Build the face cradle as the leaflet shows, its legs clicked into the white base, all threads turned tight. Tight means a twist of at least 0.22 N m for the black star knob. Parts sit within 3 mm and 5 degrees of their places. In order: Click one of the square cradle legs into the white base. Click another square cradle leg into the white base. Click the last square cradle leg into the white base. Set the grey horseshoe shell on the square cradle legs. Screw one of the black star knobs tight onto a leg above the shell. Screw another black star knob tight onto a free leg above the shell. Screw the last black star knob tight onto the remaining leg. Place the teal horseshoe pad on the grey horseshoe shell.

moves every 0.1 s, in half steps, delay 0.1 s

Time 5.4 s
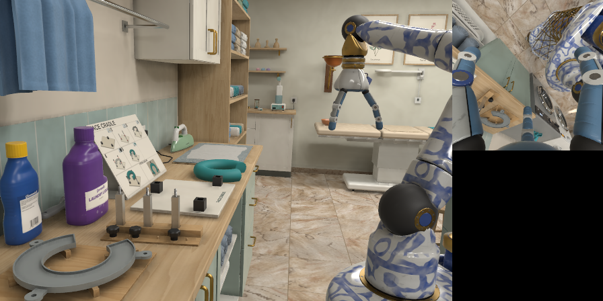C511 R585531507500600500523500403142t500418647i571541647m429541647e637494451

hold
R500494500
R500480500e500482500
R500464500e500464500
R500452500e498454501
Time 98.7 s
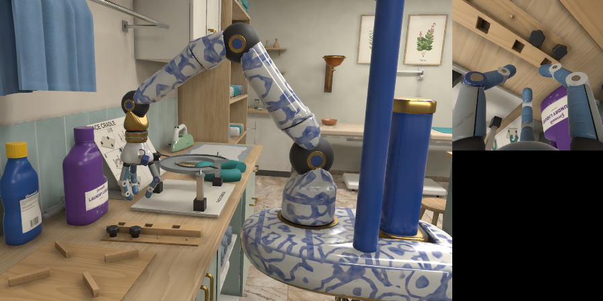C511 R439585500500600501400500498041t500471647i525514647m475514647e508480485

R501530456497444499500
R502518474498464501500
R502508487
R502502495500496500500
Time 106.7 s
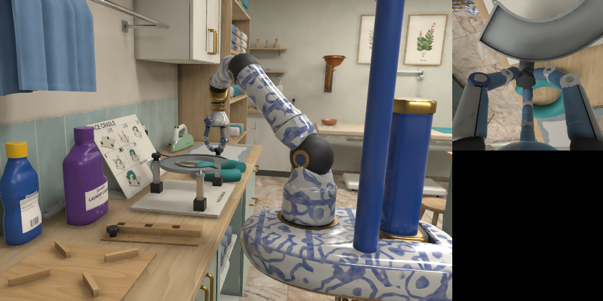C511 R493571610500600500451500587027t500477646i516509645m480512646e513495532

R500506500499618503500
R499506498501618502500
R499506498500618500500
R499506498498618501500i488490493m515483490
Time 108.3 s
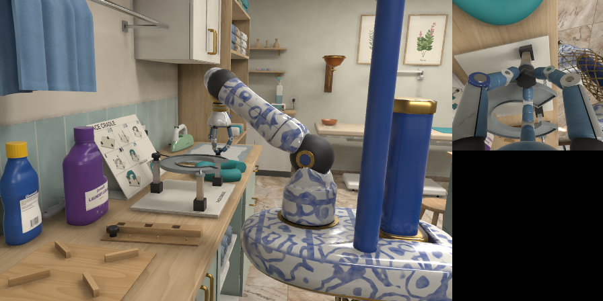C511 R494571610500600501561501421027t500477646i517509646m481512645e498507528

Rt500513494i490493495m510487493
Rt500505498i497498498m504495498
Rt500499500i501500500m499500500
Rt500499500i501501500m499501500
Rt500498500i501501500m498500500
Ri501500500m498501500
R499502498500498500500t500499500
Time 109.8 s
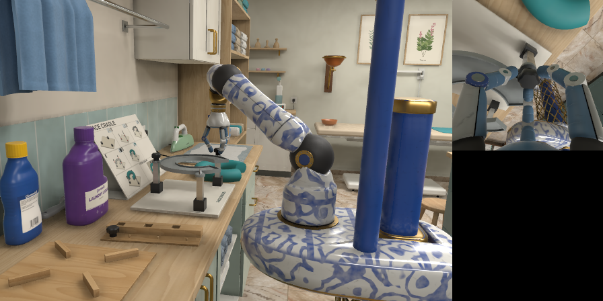C511 R493572609500600500600500496034t500475646i522513646m479513645e501503529

R499498498500380500500i497496499
R500498500500380500500
R500498500500380500500e518486504
R500498500500380500500i497497499
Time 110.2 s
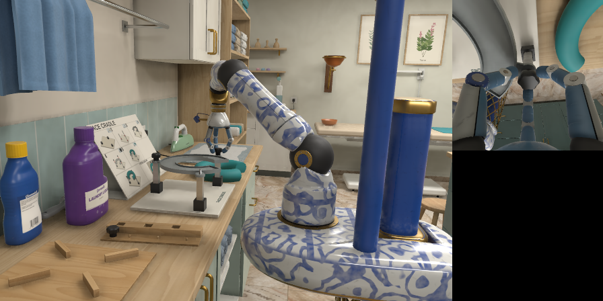C511 R493572609500600500574500567033t500475646i521511646m479513646e506499530

R499498498500380500500m500499500
R500498500500380500500i497498499
R500500500500380500500
R500498500500380500500m502500499
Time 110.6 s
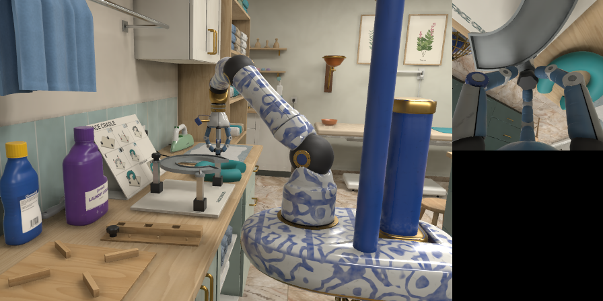C511 R493572609500600500495500600033t500475646i520510646m478513646e510496531

R502498499500382500500i498499499e517492506
R503498501500382500500i499499499
R502500499500380500500
R500498500500380500500i499500500
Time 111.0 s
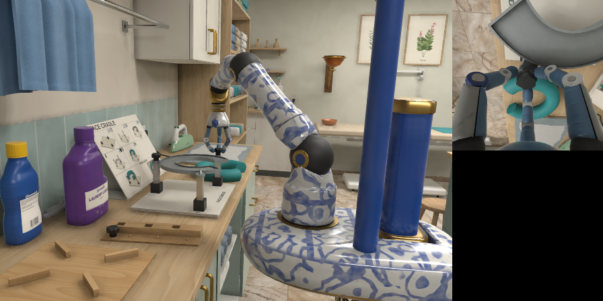C511 R493572609500600500414500551031t500475646i519510645m479513645e515493532

R501498502500380500500i500499500
R501498502500380500500
R501498502500380500500i500499500
R500498500502380499500
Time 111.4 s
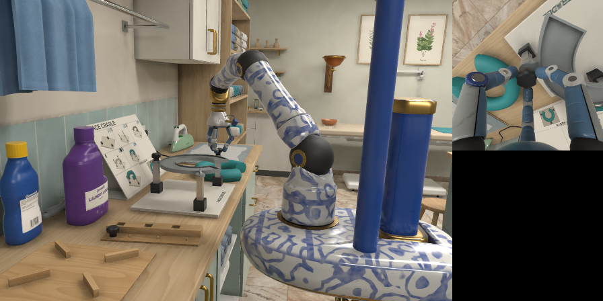C511 R493572609500600500406500465032t500474646i520511646m479513645e520492534

R500500500502382499500
R502500499499382498500i499498499e516498507
R501500502499380498500
R500500500500388500500t500502500i501500500m499500501
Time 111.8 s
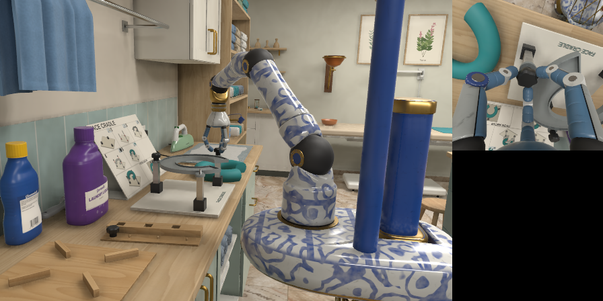C511 R493572609500600500467500406033t500475646i520511646m479513645e524491536

R500500500500428500500t500504501i501501501m501499502
hold
R498500501500496500500t500499500m503498500
Rm505497500
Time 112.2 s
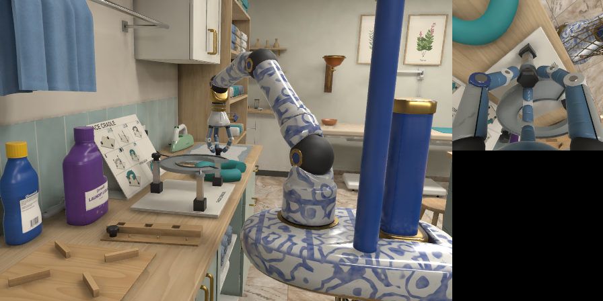C511 R493572609500600500521500402032t500477647i522512647m479512647e527491537

Rt500503499i498499499m502499499
Rt500509497i491495496m508495496
Rt500514495i485491493m514491492
R502498499500508500500i485491493m514491492
R502498499501550502500m514492493
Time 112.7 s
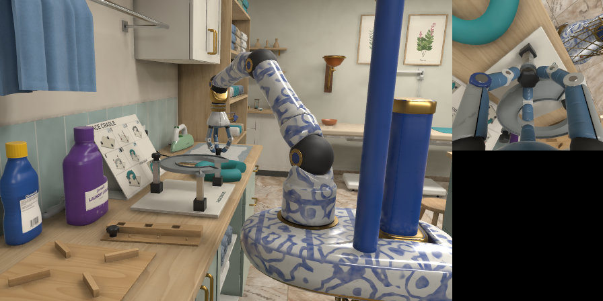C511 R493572609500600500521500402029t500478646i521512646m481511646e527491537

R499498498501594502500
R499498498500616500500t500513495i485492493m514491493
R499500498500620500500t500515494i483492492m516490492
R499500498498622501500t500516493i480491490m517489490e474506489
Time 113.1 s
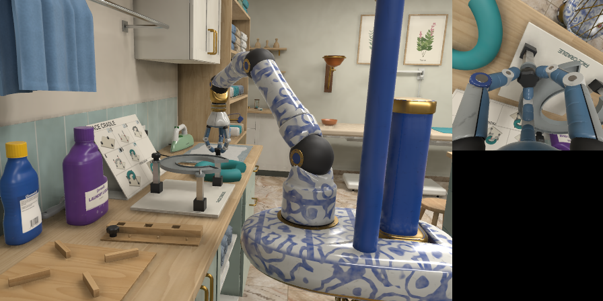C511 R493572609500600500465500407028t500478646i521510646m482511646e524491536

R501498497498622501500t500517493i479491490m518488490
R499500498500620500500
R498500496500620500500t500517492
R498500496498620501500
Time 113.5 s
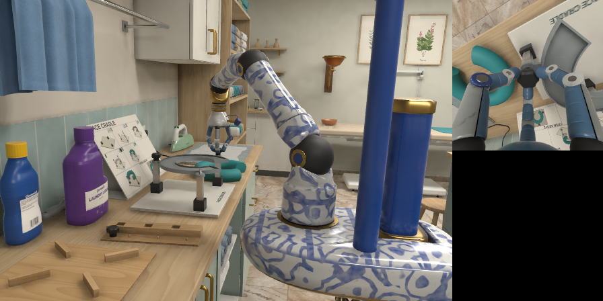C511 R493572610500600500405500469027t500479646i520511646m482511646e519492534

R496500497498622501500
R496500497500622500500
R496500497500620500500e474512489
R496500497500620500500
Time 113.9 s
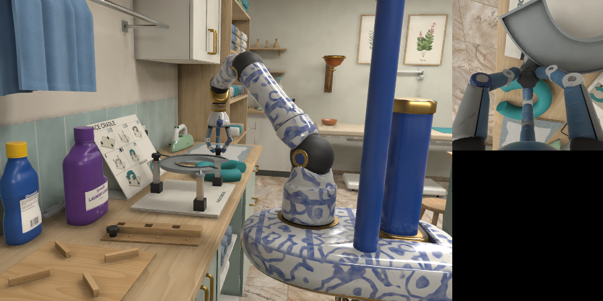C511 R493572609500600500417500555027t500479646i519511646m482511646e515493532

R496500497500620500500
R496500497501620502500
R497502499501620502500
R497502499500622500500e474518494
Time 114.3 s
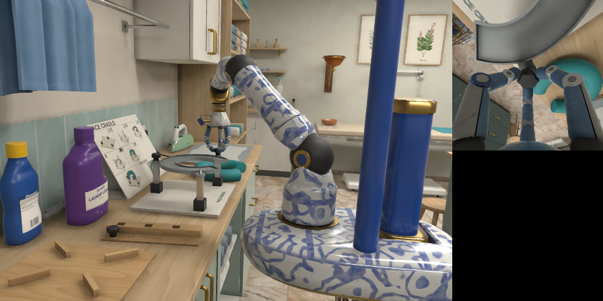C511 R493572609500600500479500598027t500479646i519512646m481511646e510496530

R497500499498620501500
R497502499500620500500
R497502499500620500500
R497502499500622500500
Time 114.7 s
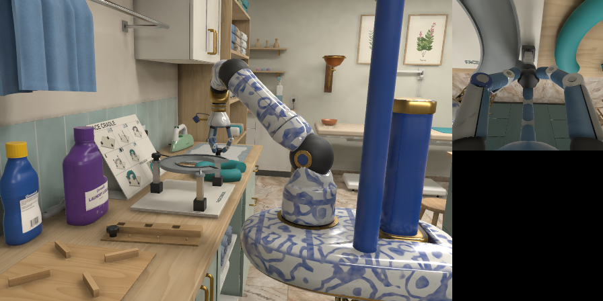C511 R493572609500600500571500571027t500480646i519512646m482512646e505499529

R497502499500622500500e475522496
R499502498500622500500
R499502498500620500500
R499502498500620500500
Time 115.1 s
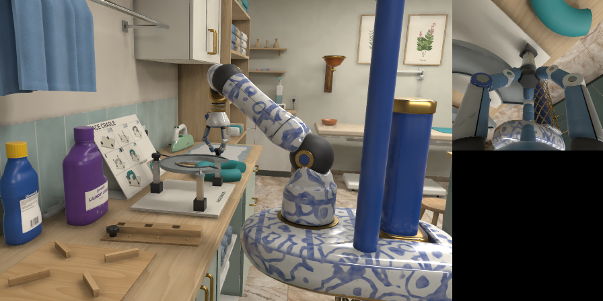C511 R493572609500600500600500500027t500480646i520512646m482512646e501503528

R499502498497614499500
R499502498498572501500
R501502497500526500500
R501502497500504500500
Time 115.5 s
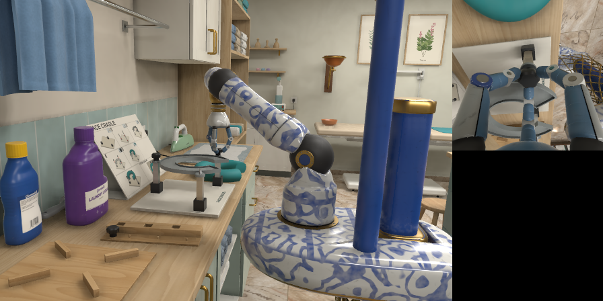C511 R493572610500600500565500424027t500480646i521511646m483512646e498506528

Ri478491489m517487490
Rt500512495i483494493m513490493
Rt500504498i494498498m505496498
R501502497499494498500t500499500i501500500m500501500e496506500
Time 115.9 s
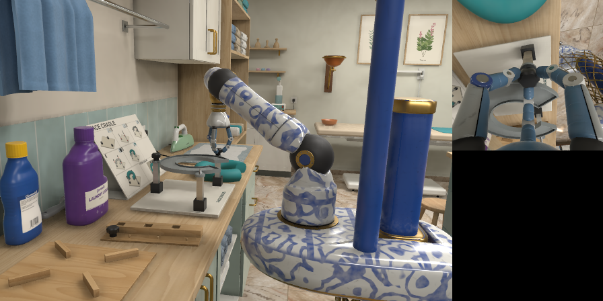C511 R493572610500600501564501423027t500479646i521511646m483512646e498506528

R501502497500488500500t500499500m499501500e496506500
R499502498500476500500t500499500i501501500m498501500
R500502500500440500500t500498500i501501500m498501500
R500500500500402500500t500497500i502501500m497502500
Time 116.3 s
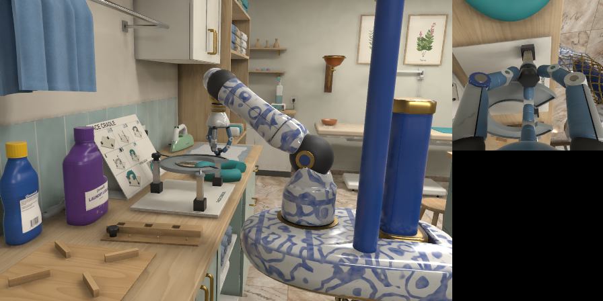C511 R493572609500600500570500429032t500477646i523512647m482513646e498507528

R502500499500384500500
R502498499500380500500t500499500
R500498500500380500500m498500500e516484505
R501498502500380500500t500499500i499500500m498500500
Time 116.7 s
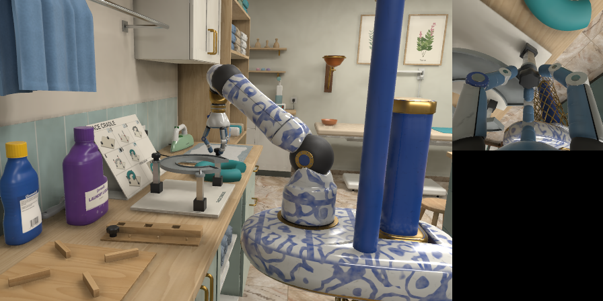C511 R493572609500600500600500500037t500474647i525513647m479514646e502502528

R500498500500380500500
R500498500500382500500
R500500500500382500500m499500500
R501500502500380500500
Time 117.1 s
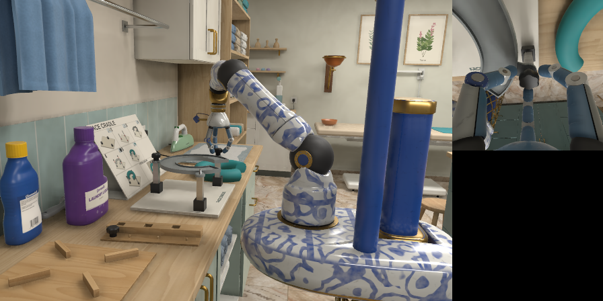C511 R493572609500600500564500577038t500473647i524513647m477514646e506499529

R501498502498380501500e517490506
R500498500500382500500
R500500500500382500500
R502498499500380500500
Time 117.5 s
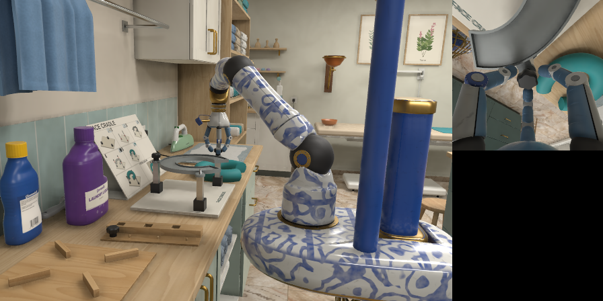C511 R493572609500600500482500598038t500473647i524513647m476514646e510496530

R500498500500380500500
R500498500500382500500
R500500500500382500500
R501500502500380500500
